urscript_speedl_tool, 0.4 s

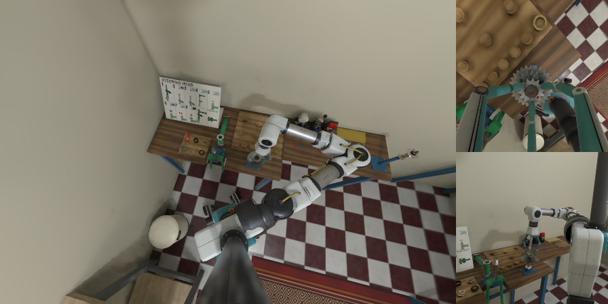R 176 883 303, 0 100 0, 3 0 -100, 44, tips 0 -28 199, 24 14 199, -25 14 199. Base. Camera 1782, 0 93 36, 100 0 0

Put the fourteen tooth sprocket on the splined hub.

speedl(in_tool([0.002, 0.000, 0.001, -0.01, 0.00, -0.01]), a=5)
rq_move(212)
set_thumb([0.000, -0.010, 0.002])
set_index([0.012, 0.006, 0.003])
set_middle([-0.011, 0.006, 0.003])
set_base([0.000, 0.000, 0.000])
